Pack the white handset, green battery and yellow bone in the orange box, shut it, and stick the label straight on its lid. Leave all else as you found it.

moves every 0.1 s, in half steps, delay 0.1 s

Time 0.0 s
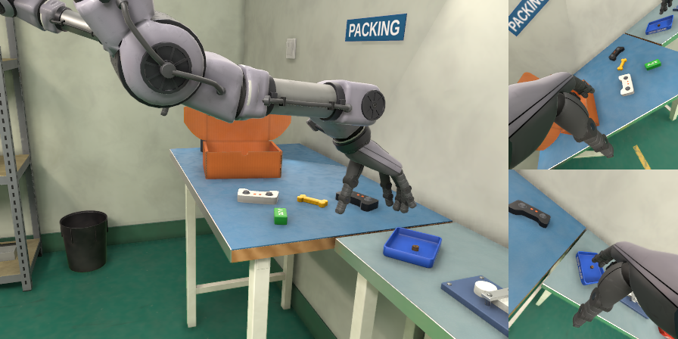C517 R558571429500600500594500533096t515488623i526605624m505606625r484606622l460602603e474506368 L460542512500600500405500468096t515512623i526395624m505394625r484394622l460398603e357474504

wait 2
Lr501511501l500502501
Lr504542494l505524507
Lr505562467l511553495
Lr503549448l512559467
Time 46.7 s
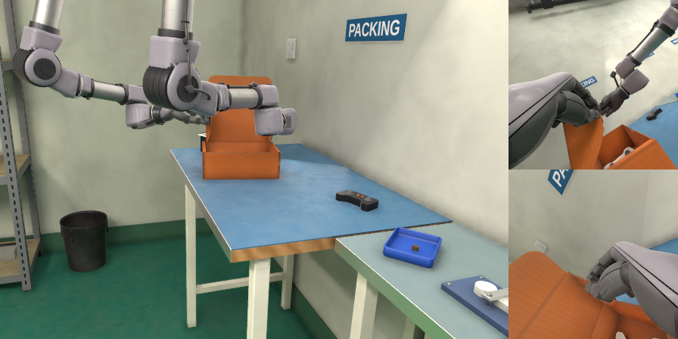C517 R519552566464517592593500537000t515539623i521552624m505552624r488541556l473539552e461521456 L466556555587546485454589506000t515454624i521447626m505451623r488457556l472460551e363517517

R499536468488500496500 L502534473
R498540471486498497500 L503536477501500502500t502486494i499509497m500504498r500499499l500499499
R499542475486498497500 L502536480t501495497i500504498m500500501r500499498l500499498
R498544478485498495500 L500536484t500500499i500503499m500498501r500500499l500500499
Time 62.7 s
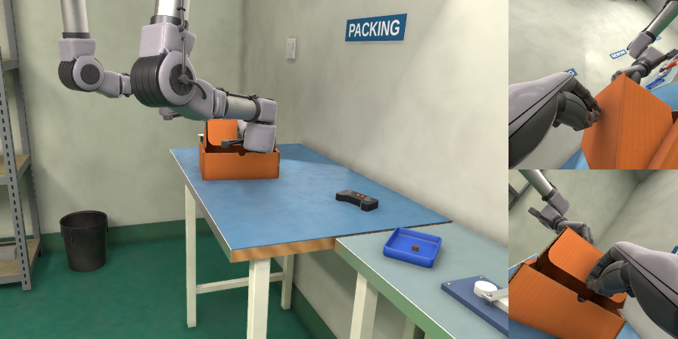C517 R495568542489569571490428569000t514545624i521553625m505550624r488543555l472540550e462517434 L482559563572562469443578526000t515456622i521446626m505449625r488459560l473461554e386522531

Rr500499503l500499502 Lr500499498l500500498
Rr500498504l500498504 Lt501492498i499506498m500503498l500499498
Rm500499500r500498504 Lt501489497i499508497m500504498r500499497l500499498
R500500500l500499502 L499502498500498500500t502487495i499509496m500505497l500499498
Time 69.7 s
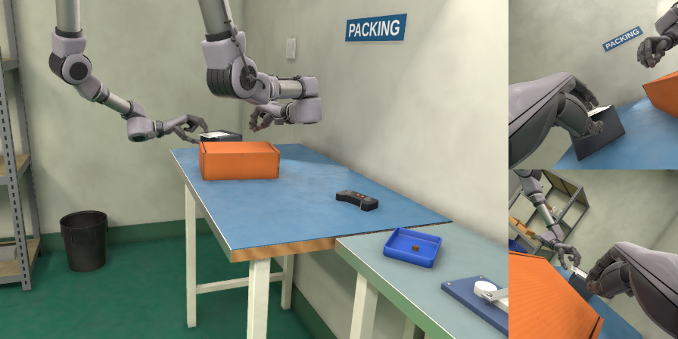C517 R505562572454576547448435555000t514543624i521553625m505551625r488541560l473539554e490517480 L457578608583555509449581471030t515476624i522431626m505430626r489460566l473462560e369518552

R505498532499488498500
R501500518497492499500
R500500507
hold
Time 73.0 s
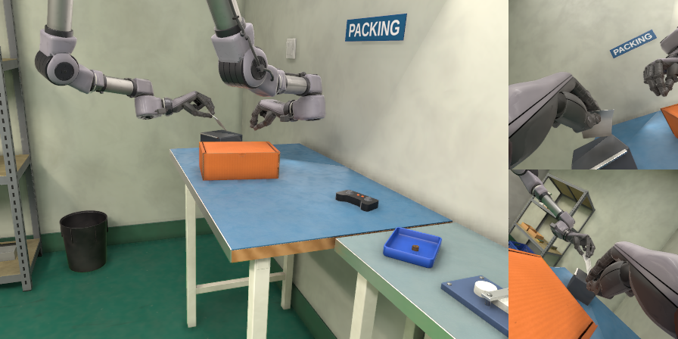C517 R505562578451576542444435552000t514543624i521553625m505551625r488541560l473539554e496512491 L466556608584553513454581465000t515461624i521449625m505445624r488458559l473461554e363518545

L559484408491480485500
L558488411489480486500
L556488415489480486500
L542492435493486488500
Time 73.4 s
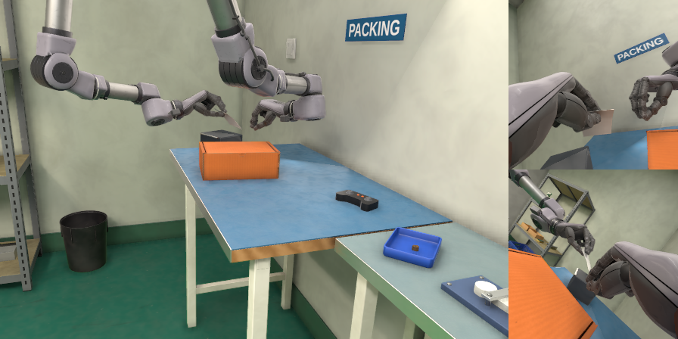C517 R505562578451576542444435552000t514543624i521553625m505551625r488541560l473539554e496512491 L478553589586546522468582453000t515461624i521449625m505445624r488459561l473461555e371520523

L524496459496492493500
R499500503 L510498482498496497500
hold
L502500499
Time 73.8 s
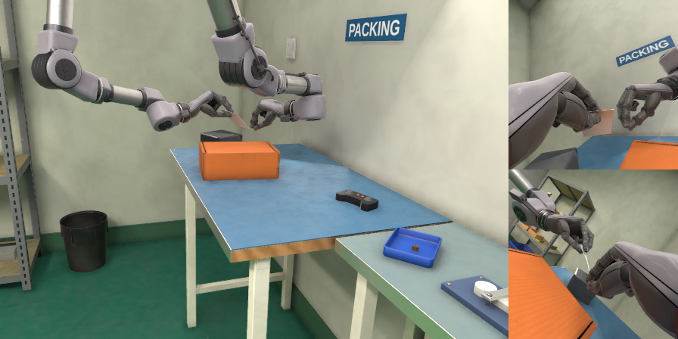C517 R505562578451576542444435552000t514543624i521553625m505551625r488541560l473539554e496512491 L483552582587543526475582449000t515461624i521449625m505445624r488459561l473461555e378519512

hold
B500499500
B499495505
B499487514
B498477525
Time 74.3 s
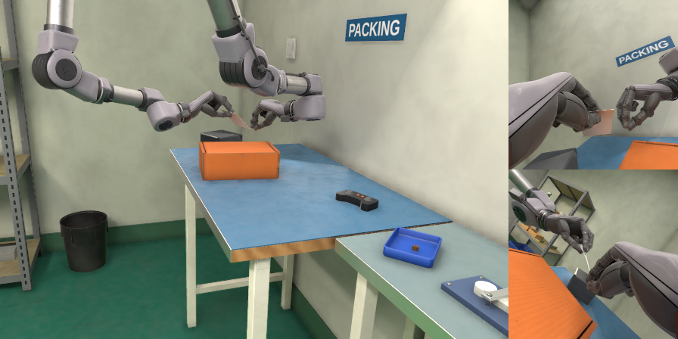C517 R505562578451576542444435551000t514543624i521553625m505551625r488541560l473539554e497512491 L483552582587543526475582449000t515461624i521449625m505445624r488459561l473461555e379519511

B498468535
B497459545
L500500500 B497451554
B497443562
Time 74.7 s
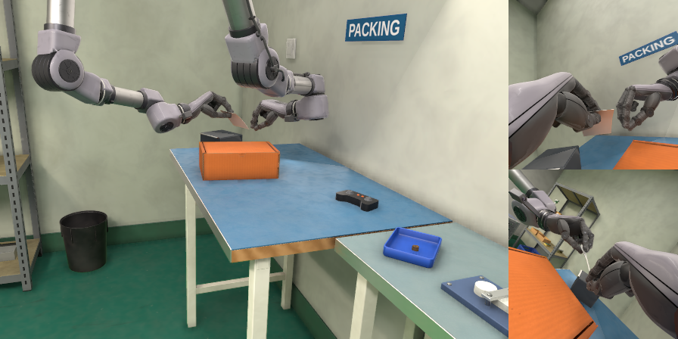C517 R505562577447576537439435546000t514543624i521553625m505551625r488541560l473539554e505512490 L483552579584543534480582447000t515461624i521449625m505445624r488459561l473461555e385519499

B498437568
B498432574
B498430576
B498428579
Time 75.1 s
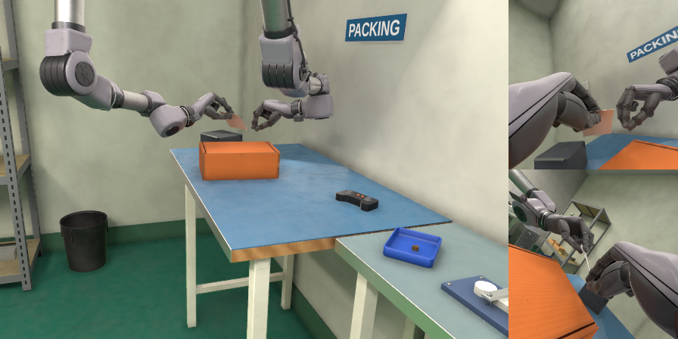C517 R507562575441576526431436534000t514543624i521553625m505551625r488541560l473539554e522512490 L484552572576543549490582444000t515461624i521449625m505445624r488459561l473461555e403519476

B499426582
B499428579
B498428579
B498431575
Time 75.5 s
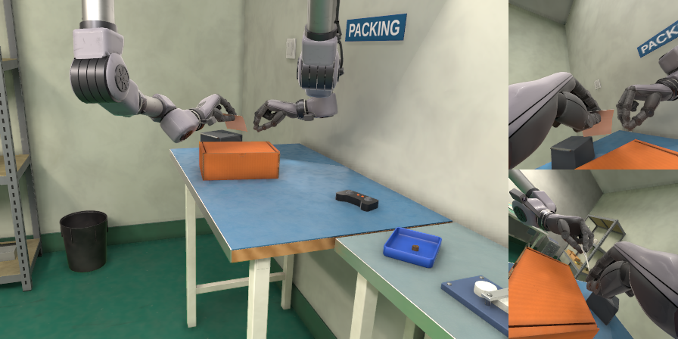C517 R508562573437576513426435517000t514543624i521553625m505551625r488541560l473539554e542512494 L486552566563543565503582443000t515461624i521449625m505445624r488459561l473461555e429519453

B498435571
B498442563
B498449556
B498457548
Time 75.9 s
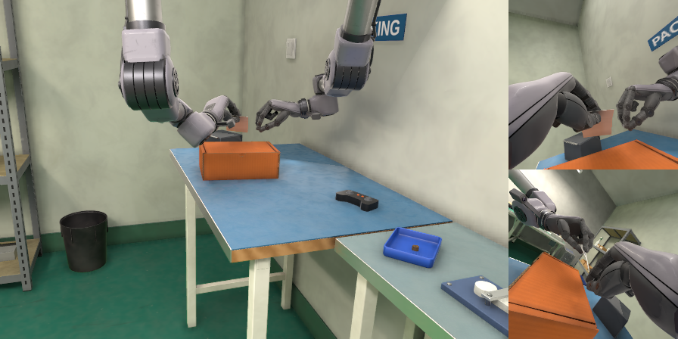C517 R510562572436576498424436500000t514543624i521553625m505551625r488541560l473539554e563512503 L491552560547543577516582445000t515461624i521449625m505445624r488459561l473461555e462519437

B498465540
B498475528
B498483518
hold
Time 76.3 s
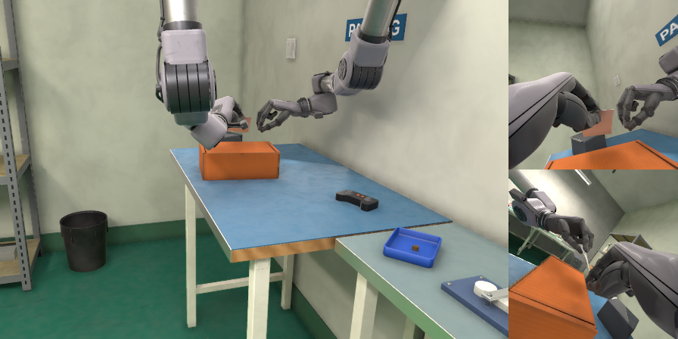C517 R511562572436576492424436493000t514543624i521553625m505551625r488541560l473539554e568512507 L493552558539543581521582447000t515461624i521449625m505445624r488459561l473461555e474519433

hold
hold
hold
hold
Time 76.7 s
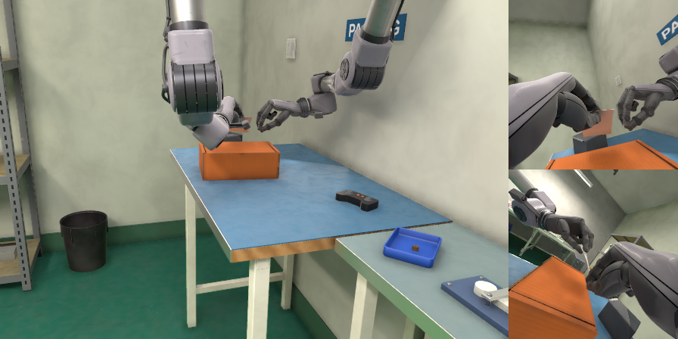C517 R510562572436576491424435492000t514543624i521553625m505551625r488541560l473539554e569512507 L493552557538543582522582447000t515461624i521449625m505445624r488459561l473461555e476519432

hold
hold
L500506500497498499500
L499512498493496497500
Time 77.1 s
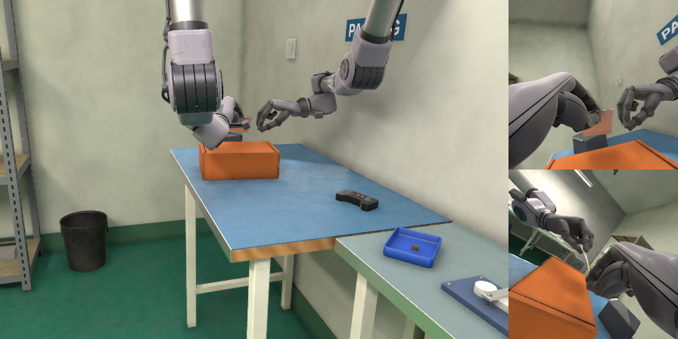C517 R511562572436576491424435492000t514543624i521553625m505551625r488541560l473539554e569512507 L493552557538543582522582447000t515461624i521449625m505445624r488459561l473461555e476519432

L499522498489492493500
L499530498488490491500t501498499
L498534497489492493500
R496500500 L498532497492494495500
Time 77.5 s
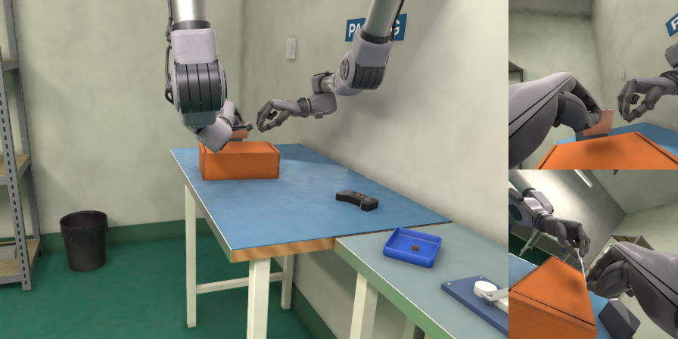C517 R511562572436576491424435492000t514543624i521553625m505551625r488541560l473539554e569512507 L493558557536547580529576442000t515461624i521449625m505445624r488459561l473461555e477519432

R480504498 L499530494
R463508497 L502530492
R445514494 L502530487
R433516494 L502528487
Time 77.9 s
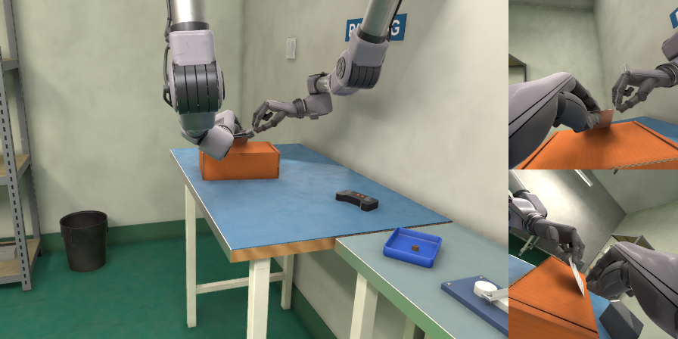C517 R504563571436576491424435492000t514543624i521553625m505551625r488541560l473539554e565511508 L493564555535548580531575441000t515461623i521449625m505445624r488459561l473461555e476519434

R429518494 L501524486
R433518494 L503522486
R454522493 L503518489
R474524495 L502512492
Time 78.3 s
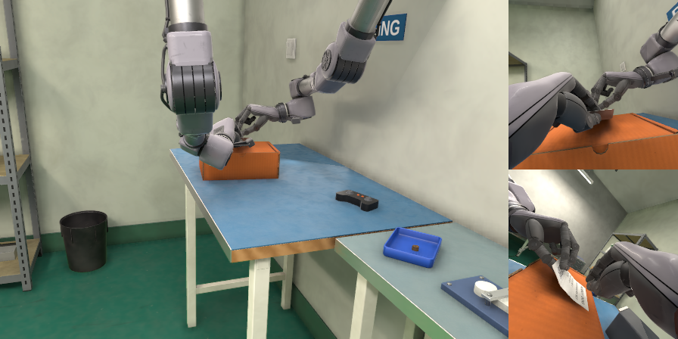C517 R492567570436576491424435492000t514543624i521553625m505551625r488541560l473539554e558508511 L493568553535548580531575441000t515461623i521449625m505445624r488459561l473461555e475519434

R489528497 L501506497
R497528499
R503524498
R503516498
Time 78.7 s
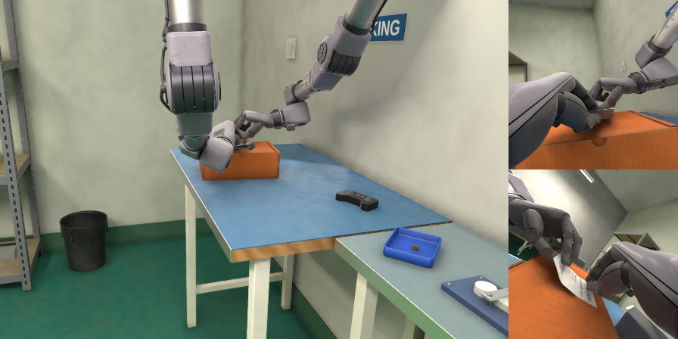C517 R490572569436576491424435492000t514545623i521554626m505552625r488541560l473539554e556504516 L493569552535548580531575441000t515461623i521449625m505445624r488459561l473461555e475519434

Rt501508498i500494498m500495498
R500508496t501514495i499490496m500491496r500500499l500500499
Rt501515494i499489496m500490495r500501498l500501498
Rt501513493i499489495r500501497
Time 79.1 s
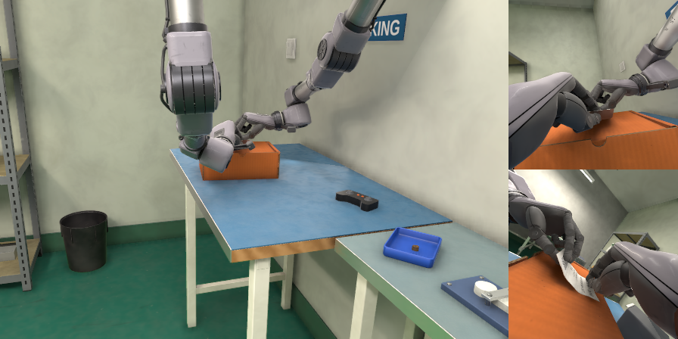C517 R490573569436576491424435492000t514549622i521555626m505552625r488542560l473539554e556502519 L493569552535548580531575441000t515461623i521449625m505445624r488459561l473461555e475519434

Rl500501498
Rt501508495i499491496m500493496r500501498l500501498
Rt501506497i499493497m500494497 L499500498
Rt500501500i500496499m500497499r500499500l500499501
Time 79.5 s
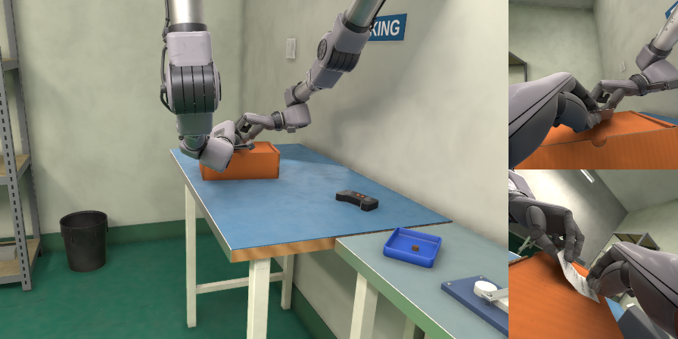C517 R490573569436576491424435492000t514548621i521555625m505552625r488543557l472540551e556502519 L493569552535548580531575441000t515461623i521449625m505445624r488459561l473461555e475519434

Rr500499502l500499503
Rt501503499i500494498m500496498r500499503l500499503
Rt501504499m500495498
Rt501506498i499493497m500494497
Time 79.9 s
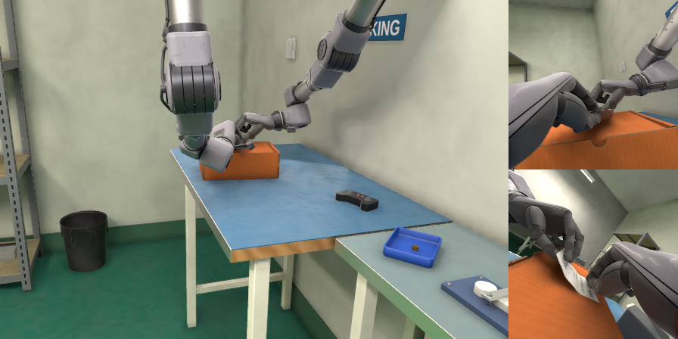C517 R490573569436576491424435492000t515548622i521556626m505552626r488542559l472539554e556502519 L493569552535548580531575441000t515461623i521449625m505445624r488459561l473461555e475519434

Rt502507498i499492497m500493497 L497498499t500499500i500501500
Rt502508497i499491497m500493496r500500499l500500499 Lt500501500i500501500
Rt501508497 L496498500i500499500m500499500
Rt501509496m500493496l500500499 L497496502t500501500
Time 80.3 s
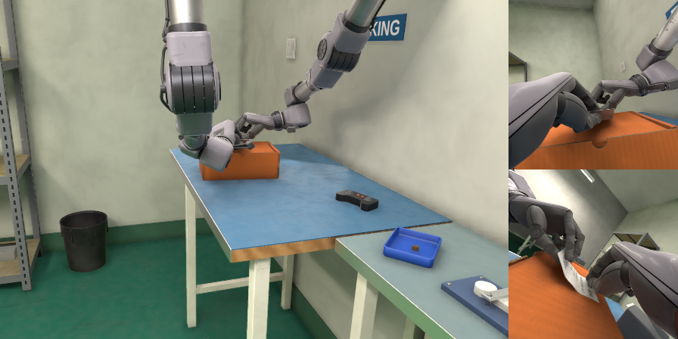C517 R490573569436576491424435492000t515549622i521556626m505552625r488542559l472539554e556502519 L493569552535548580531575441000t515462624i521449625m505445624r488459561l473461555e475519434

Rt501510495m500493496r500500499l500500499 L497494502t500501500i500498500m500498500
Rt502511495i499490496m500492496 L499494503i500498500m500498500
Rt501507497i499492497m500494497 L498498501t500506500i501494500m500495500
Rt501501500i500495498m500496499 Lt500508500i501491500m500495501r500501503l500501502
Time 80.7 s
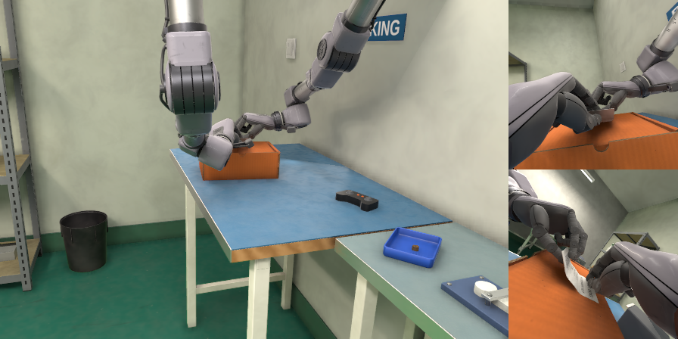C517 R490573569436576491424435492000t515549622i521556626m505552625r488542558l472539552e556502519 L492568553535548580531575441005t515464624i521446625m505442624r488459561l473461555e475519434

Rr500500502l500500501 L499500498t500508500i501492500r500501504l500501503
Ri499494498m500496498l500499502 L501500497498500501500t500506501m500498501r500501504l500501504
Rt501503499i499493498m500495497r500499502 L501500497496502500500t500504500
Rt501504499 Lt501503500i500499500
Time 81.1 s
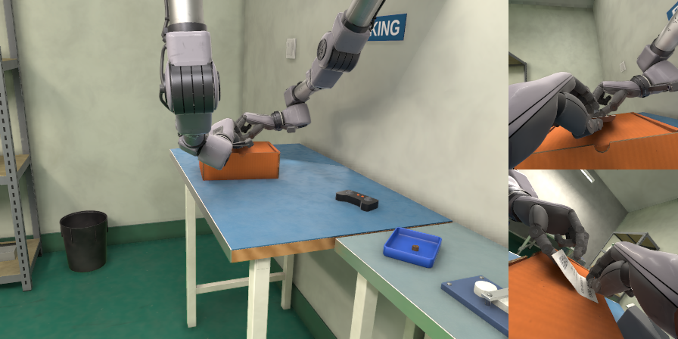C517 R490573569436576491424435492000t515549622i521556626m505552626r488542559l473539554e556502519 L492568553535549580530575441019t514472624i522438625m505438625r489460565l473463558e475519434

Rt501505498i499492497m500495497 L501500497496504500500t501501500r500500501
Rt501506498i499491497m500494497r500500499 L501500495494504501500t501500501
Rt501507498r500501499l500501499 L501500495493504500500
Rt501504499i499492498m500495498r500501498l500501498 L501500495493502500500t502499501
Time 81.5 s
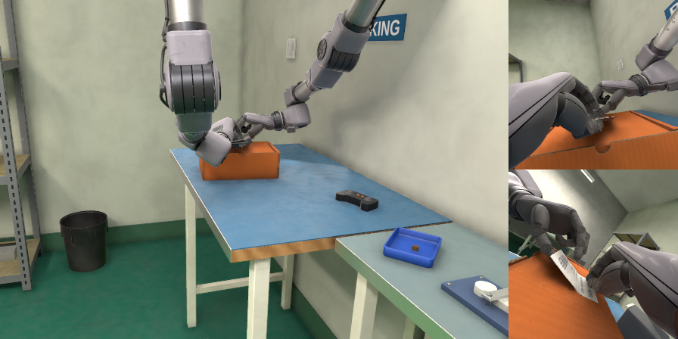C517 R490573569436576491424435492000t515549622i521556626m505552625r488541559l473539554e556502519 L492568553537552577528572437020t514473624i522438625m505438625r489460566l473463559e475519432

Rt500497501i500496499m500498500r500501498 L502500496494502501500
Rt500500499i500495498m500497498r500500499l500500499 L502498496494502501500t502499500
Rt501507496i499491496m500493496r500500501l500500501 L501498495496502500500t502499500
Rt501512494i499489496m500491495r500501500l500501500 L503498489496502500500
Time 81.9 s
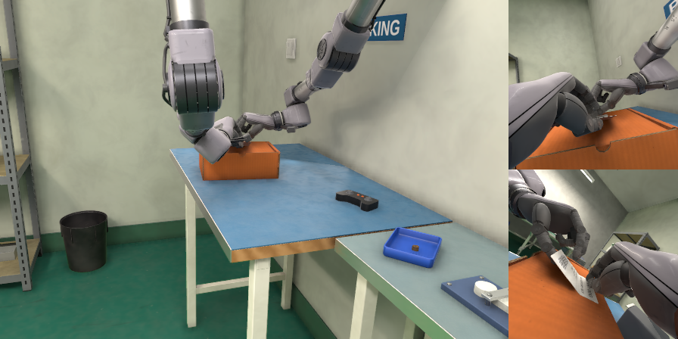C517 R490573569436576491424435492000t515549622i521556626m505552625r488542558l472539553e556502519 L493568552538555574527570434018t514471625i522438625m505438625r489460566l473463559e477519431

Rt501509496i499491497m500493497r500501498l500501498 L503496482
Rt501503499i499494498m500496498r500500498l500500499 L503496482t500499499
Rt501500500i500495499m500497499r500499501l500499501 L504490479t499498499
Rr500499503l500499503 L506486471t499498500
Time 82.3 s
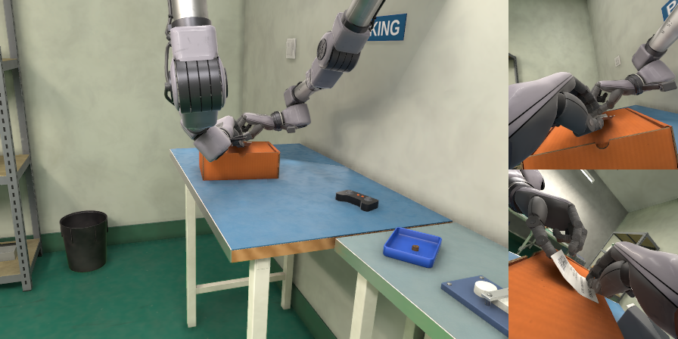C517 R490573569436576491424435492000t515549622i521556626m505552625r488542557l472540552e556502519 L493567549538556573526569433017t516470624i522438625m505438625r489460566l473463559e478518428

Rt500501500r500499503 L506480468
Ri500494498r500499502l500499502 L505484474
Rt501502500i499493497m500496498r500499502 L504488484
Rt501503499r500500501 L502494492
